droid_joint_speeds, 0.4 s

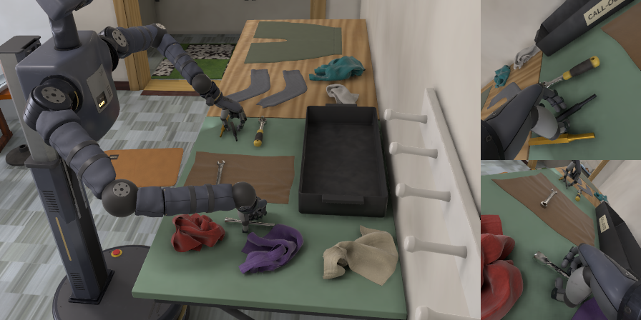R joints 56 34 -66 63 100 -66 -73, 584 -183 -4, 0 0 -100, 5 100 0, 12, tips 17 28 107, 17 66 108, 6 44 74, -10 40 66, -21 40 59. L joints 32 76 -64 119 24 -58 80, 450 364 16, 0 1 -100, -96 -29 0, 23, tips 15 -28 124, 23 -66 125, 6 -67 125, -10 -40 66, -21 -39 59. Torso joints 703. Base. Camera 801 -1345 1019, -16 82 -55, 99 15 -6

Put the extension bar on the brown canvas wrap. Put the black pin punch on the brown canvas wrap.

[0.00, 0.00, 0.00, 0.00, 0.00, 0.00, 0.00, 0.96, 0.000, 0.013, 0.000, 0.004, -0.020, 0.002, 0.000, 0.000, 0.000, 0.000, 0.000, 0.000, 0.000, 0.000, 0.000, 0.00, 0.00, 0.00, 0.00, 0.00, 0.00, 0.00, 0.86, 0.000, -0.011, 0.000, 0.000, 0.015, 0.000, 0.000, 0.015, 0.000, 0.000, 0.000, 0.000, 0.000, 0.000, 0.000, 0.000, 0.000, 0.000, 0.000]
